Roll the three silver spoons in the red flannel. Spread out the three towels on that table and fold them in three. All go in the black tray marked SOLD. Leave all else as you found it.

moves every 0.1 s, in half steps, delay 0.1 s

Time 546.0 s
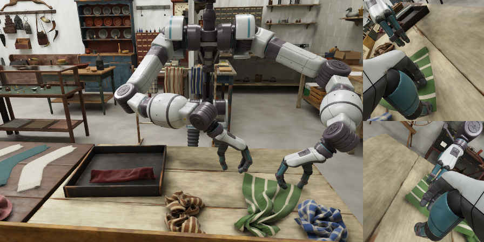C521 R550630461502600500599498485040t521528653i530588655m506588654e436579534 L606644452496600500599504483041t521472653i529411654m506412655e678555538

L503504505502522504500
L502504504501518502500
L501504502500510500500
L501504502501504497500t500501500
L498506501500500496500
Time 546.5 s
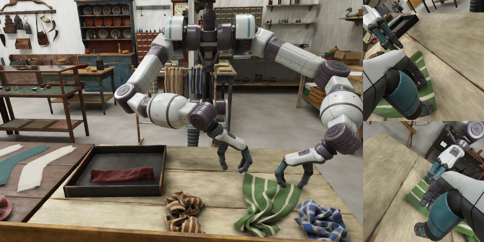C521 R550630461502600500599498485040t521528653i530588655m506588654e436579534 L607644453495600501595505469041t522473653i529411655m506412655e676555536

hold
L500504500499500498500
L500504500
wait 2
L498504501t500497500i500503500m500504500
Lt500496500i500505500m500505500
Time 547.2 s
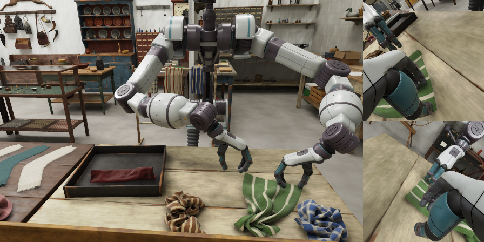C521 R550630461502600500599498485040t521528653i530588655m506588654e436579534 L607645453498600500595502469041t522473653i529411655m506412655e676555535

L496504500m500505500
L494504501t500496500i500505500m500505500
L492504502t500496500i500505500m500505500
L493504503t500496500i500505500m500505500
L492504502t500495500i500505500m500505500
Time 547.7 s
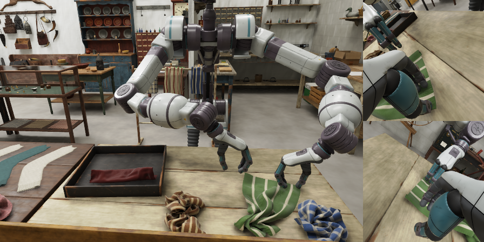C521 R550630461502600500599498485040t521528653i530588655m506588654e436579534 L606644453498600500595502469029t521469653i529419655m506420655e676555535

L494504501t500495500i500505500m500505500
L494504501t500495500i500505500m500505500
L495504503t500495500i500505500m500505500
L493504503t500495500i500505500m500505500
L494504501t500495500i500505500m500505500
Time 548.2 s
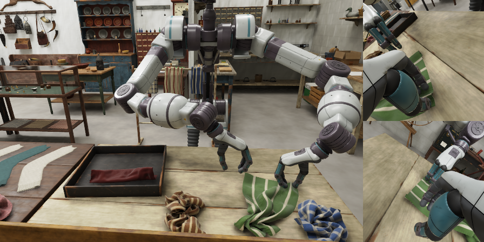C521 R550630461502600500599498485040t521528653i530588655m506588654e436579534 L604644454498600500595502469016t521463653i529426655m506427655e676555535

L494504501t501494500i500506500m500505500
Lt500494500i500506500m500505500
L496504502t500494500i500506500m500506500
Lt500494500i500506500m500506500
Lt500494500i500506499m500506500
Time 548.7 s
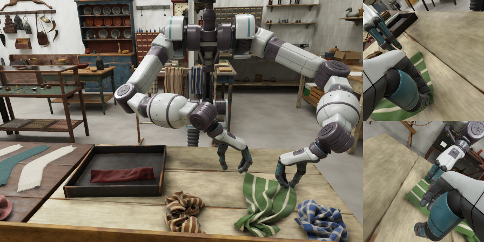C521 R550630461502600500599498485040t521528653i530588655m506588654e436579534 L603644454498600500595502469001t521456654i529434655m506435655e675555535

Lt501493499
Lt501488497i500509497m500504498
Lt502479493i499515495m501507496
Lt503472489i499520492m501510494
hold
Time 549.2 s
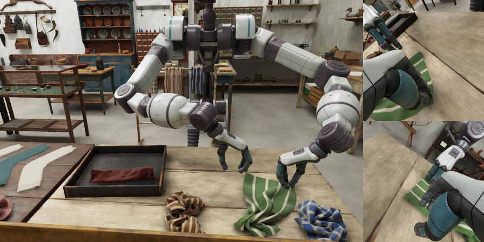C521 R550630461502600500599498485040t521528653i530588655m506588654e436579534 L603644454498600500595502469000t521455654i529436655m506438655e675555535

Lm501509495
hold
hold
hold
R487496502 L496492500
R474490506 L494480501
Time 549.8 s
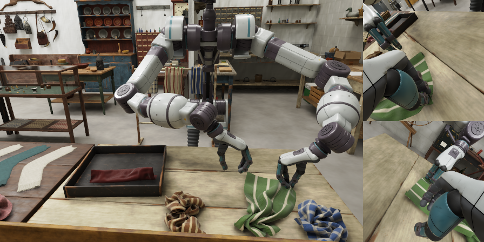C521 R550630461502600500599498485040t521528653i530588655m506588654e436579534 L603644454498600500595502469000t520455654i531439654m506439655e675555535

R462486509 L491466500
R454484511 L492460502e507478497
R455484513 L494458501
R458484509502502499500 L496458500
R464488509 L494468501
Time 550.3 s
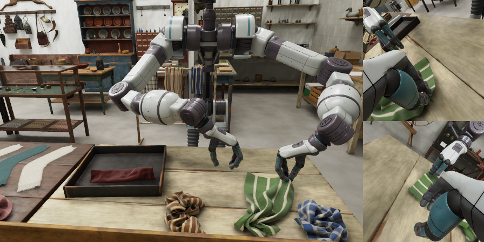C521 R541626463502600499599498485040t521528653i530588655m506588654e427577538 L602637454498600500595502469000t520455654i531439654m506439655e677551535

R472490507 L494474501
R484494503 L497486499
hold
R500502500
hold
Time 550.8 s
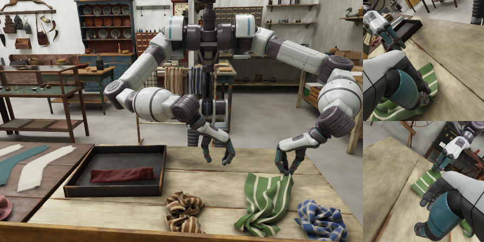C521 R534623465503600500599497484040t521528653i530588655m506588654e422576540 L600630454497600500595503469000t520455654i531439654m506439655e678549535

L500500500
L496492502
L490482503500498500500
L485472501500496500500
L481468502500494500500
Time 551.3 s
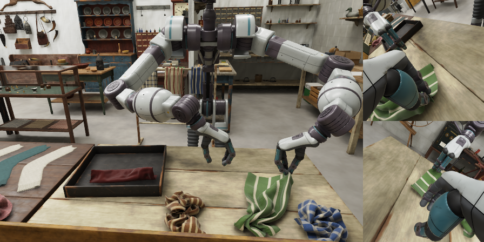C521 R534624465503600500599497484040t521528653i530588655m506588654e422576540 L600628454497600500595503470000t520455654i531439654m506439655e679549536

L479462503500494500500
L477458502500494500500
L474456501500494500500e505480496
Re496494497 L472456502501494502500e504480494
L475456503501494502500
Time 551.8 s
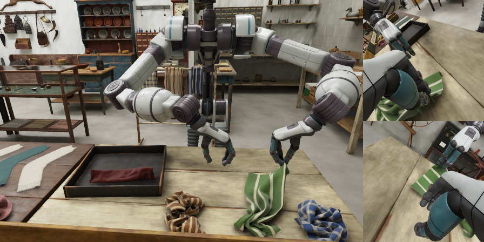C521 R534624465503600500599497484040t521528653i530588655m506588654e422576540 L594618455498600500597502475000t520454654i531439654m506439655e680545535

L477458502500494500500
L475462503500494500500
L475462503501494502500
L474460501501494502500
L474458501500494500500
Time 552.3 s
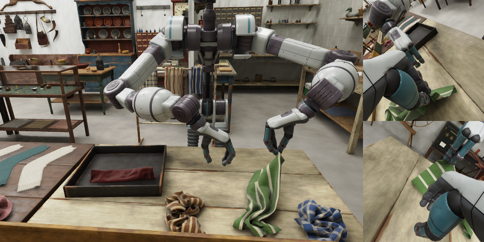C521 R534624465503600500599497484040t521528653i530588655m506588654e422575540 L587606456497600500598503480000t520454654i531439654m506439655e680542535

L472458502500494500500
L472458502500494500500e498482492
L474460501500496500500e497480490
L477462502500496500500
L479466502501494502500
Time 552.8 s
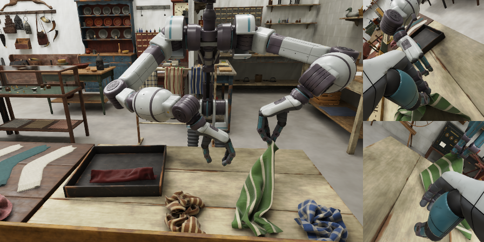C521 R534624465503600500599497484040t521528653i530588655m506588654e422575540 L580595457498600500599502486000t520454654i531439654m506439655e680537532

L481470502
L485478501500498500500
L489486501500498500500
L494492501
hold
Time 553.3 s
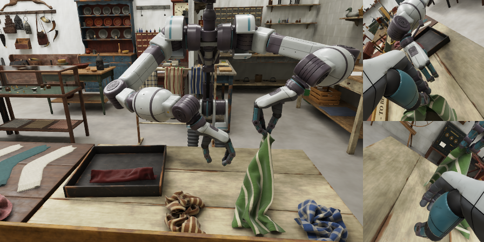C521 R534624465503600500599497484040t521528653i530588655m506588654e422575540 L575588457497600500599503489000t520454654i531439654m506439655e679536531

hold
hold
hold
hold
hold
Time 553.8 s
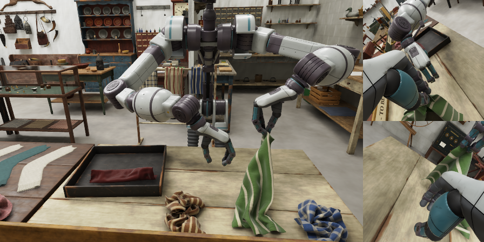C521 R534624465503600500599497484040t521528653i530588655m506588654e422575540 L575587457497600500599503489000t520454654i531439654m506439655e679536531

hold
hold
hold
hold
hold
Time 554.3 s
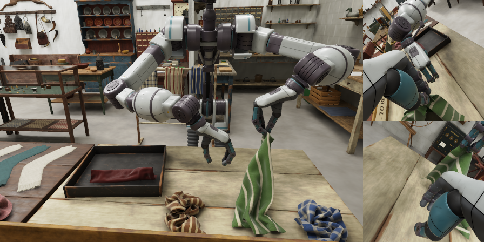C521 R534624465503600500599497484040t521528653i530588655m506588654e422575540 L575587457497600500599503489000t520454654i531439654m506439655e679536531

hold
hold
hold
hold
hold
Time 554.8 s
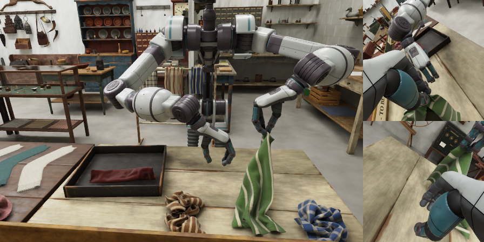C521 R534624465503600500599497484040t521528653i530588655m506588654e422575540 L575587457497600500599503489000t520454654i531439654m506439655e679536531

hold
hold
hold
hold
hold
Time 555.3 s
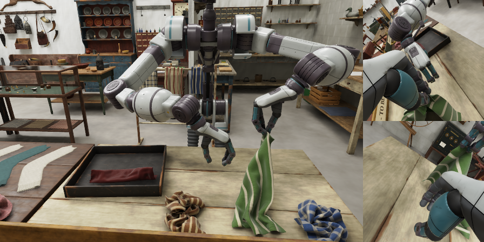C521 R534624465503600500599497484040t521528653i530588655m506588654e422575540 L575587457497600500599503489000t520454654i531439654m506439655e679536531

hold
hold
hold
hold
hold
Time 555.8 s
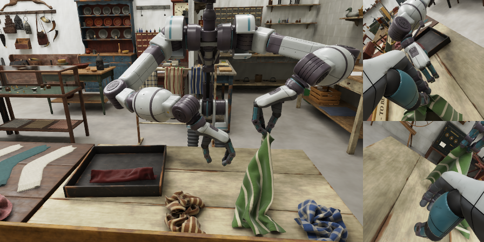C521 R534624465503600500599497484040t521528653i530588655m506588654e422575540 L575587457497600500599503489000t520454654i531439654m506439655e679536531

hold
hold
hold
hold
hold
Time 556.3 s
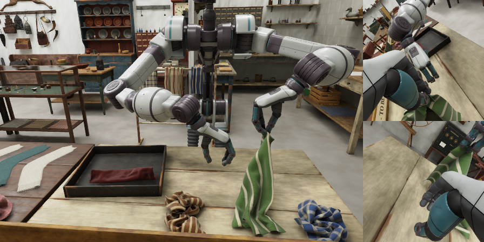C521 R534624465503600500599497484040t521528653i530588655m506588654e422575540 L575587457497600500599503489000t520454654i531439654m506439655e679536531

hold
hold
hold
R510498506494496501500
R520498515489492501500
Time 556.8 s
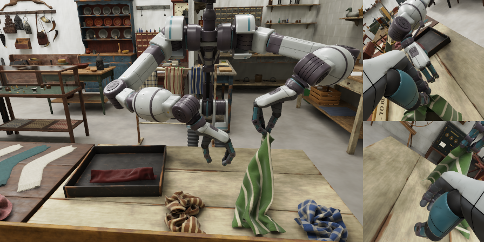C521 R534624465502600500599497484040t521528653i530588655m506588654e422575540 L575588457497600501599503489000t520454654i531439654m506439655e679536531

R526498521487492500500
R529498524485490501500
R533498526483488502500
R537498526483488502500
R540498527482488500500
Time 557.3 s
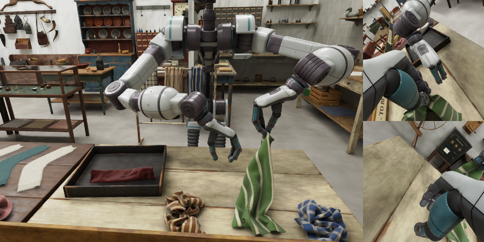C521 R542623471502599486600497494040t521528653i530588655m506588654e423576541 L575587457497600501599503489000t520454654i531439654m506439655e679536531

R540498527480488501500
R538498524481488502500
R538498519481486502500
R537500513480488501500
R535500508482488500500
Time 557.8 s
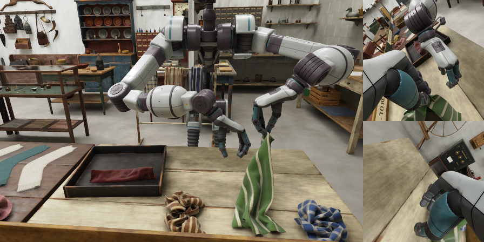C521 R553623476503595468600499506040t521528653i530588655m506588654e426579540 L575587457497600500599503489000t520454654i531439654m506439655e679536531

R536500505485488501500
R537502498484490499500
R538504495484490499500
R538504495485488496500
R539502494485488496500
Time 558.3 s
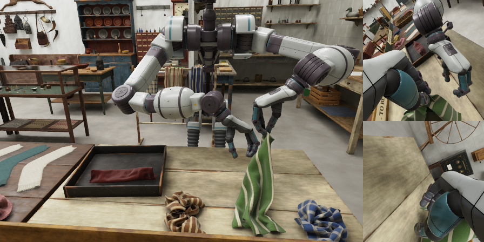C521 R563623475507589455599501517040t521528653i530588655m506588654e431581538 L575588457497600501599503489000t520454654i531439654m506439655e679536531

R538506495485488496500
R537506493484488494500
R536506491484488494500
R531504491487490495500
R530504494489492496500
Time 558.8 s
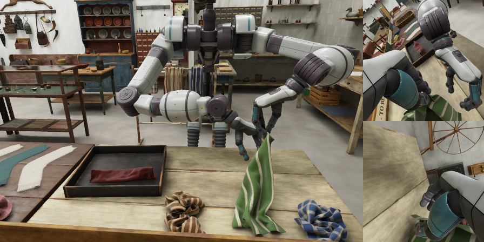C521 R573624473516581444596500527040t521528653i530588655m506588654e437584537 L575588457497600500599503489000t520454654i531439654m506439655e679536531

R524504495489492496500
R519504498492494497500
R510502497
R504500500499498498500
hold
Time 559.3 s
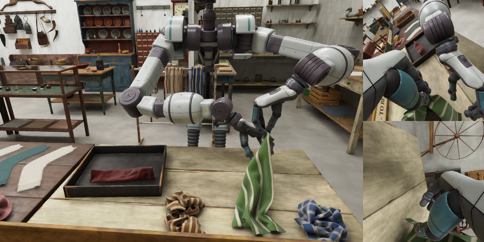C521 R579625471520577439595500532040t521528653i530588655m506588654e440585536 L575587457497600500599503489000t520454654i531439654m506439655e679536531

hold
R502506495t500501500i500498500m500499500
R502512490
R505516487t501508499i500494499m500497500
R505518487t500502500i500498500
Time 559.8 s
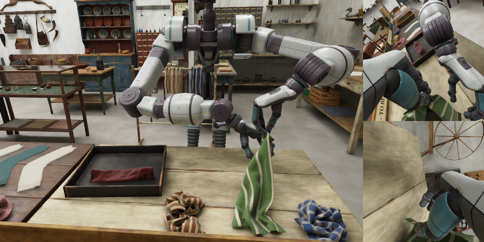C521 R579626470521577439595500533038t521528653i530586655m506588654e440585536 L575588457497600500599503489000t520454654i531439654m506439655e679536531

R506520486t500505499i500496499
R506522484t499498500i500502500
R505522482
R506522484t500498501i500502501
R506520486
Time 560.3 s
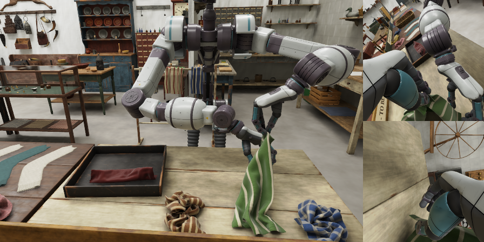C521 R581632465521577440595500533034t521531653i530585654m506585654e443586535 L575587457497600500599503489000t520454654i531439654m506439655e679536531

R506518486
R505514487
R502512490
hold
R500502500
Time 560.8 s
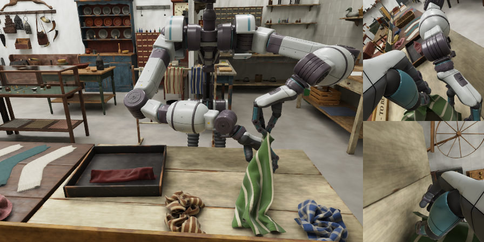C521 R582636462521577440595500533034t521531653i530585655m506585654e446586534 L575587457497600500599503489000t520454654i531439654m506439655e679536531

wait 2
Rt500504500i500495500m500497500
Rt500506500i500494500m500495500
Ri500494500
Rt500505500i500494500m500495500
Rt500504500i500494500m500495500
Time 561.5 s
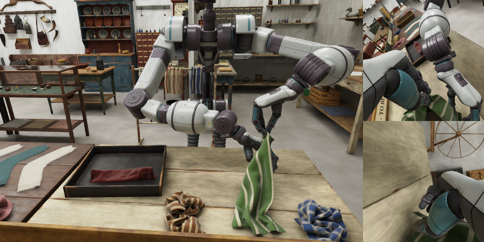C521 R582636462521577439595500533024t522536653i530580655m506581654e446586534 L575588457497600501599503489000t520454654i531439654m506439655e679536531

Rt500504500i500494500m500495500
Rt500504500i500493500m500495500
Rt500505500i500494500m500495500
Rt500505500i500493499m500495500
Rt500505500i500493499m500495500
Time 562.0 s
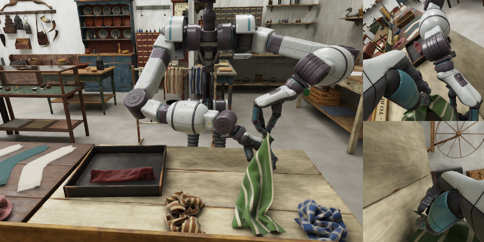C521 R582636462521577439595500533010t522542653i530571655m506574654e446586534 L575588457497600500599503489000t520454654i531439654m506439655e679536531

Rt500505500i500494500m500495500
Rt499505500i500495500m500495500
Rt499505500i500495499m500495500
Rt500507500m500495500
Rt500504499m500495500
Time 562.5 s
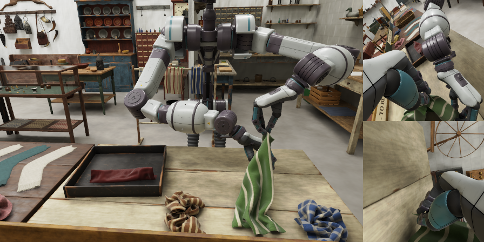C521 R582636462521577439595500533000t521546654i530564655m506567655e446586534 L575588457497600500599503489000t520454654i531439654m506439655e679536531

Rt501506498m500499499
Rt501515495i499490496m500496497
Rt502524492i499484494m501494496
Rt503529489i499481492m501491496
Rm501492496
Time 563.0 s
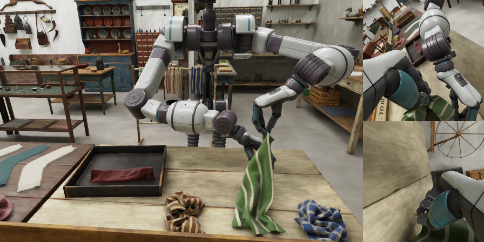C521 R582636462521577439595500533000t521548654i530564655m506565654e446586534 L575587457497600500599503489000t520454654i531439654m506439655e679536531

hold
Ri492486494
Ri491487494
hold
Ri495484493
